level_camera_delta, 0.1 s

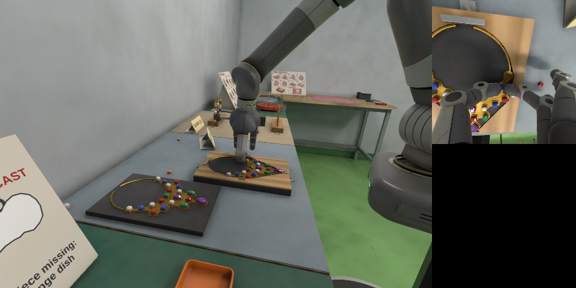R 104 306 757, 2 100 9, 19 -9 98, 6, tips 0 -18 158, 30 101 173, 0 11 160, -30 101 173. Base. Camera 1134, 2 33 94, 100 -5 0

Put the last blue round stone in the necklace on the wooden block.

R500500500500500500502t500498500i500502500m500502500r500500500 B500500500
